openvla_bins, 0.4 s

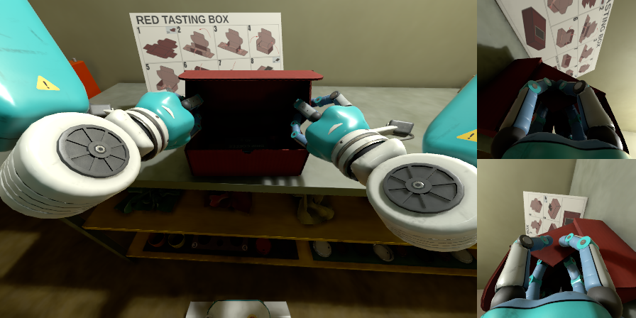R 129 -91 307, -16 -61 78, -60 68 41, 19, tips 0 -17 122, 15 0 122, 0 15 123, -15 0 122. L -92 -99 310, 18 -50 85, -57 -75 -32, 2, tips 0 8 123, 8 0 122, 0 -8 123, -7 0 121. Base. Head 0 43. Camera 269, 0 -73 -68

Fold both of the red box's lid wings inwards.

129 132 121 128 128 128 60 128 130 128 128 128 128 128 127 128 129 128 129 128 128 128 128 128 128 0 128 128 128 128 128 128 128 128 128 128 128 128 128 128 128 128 128
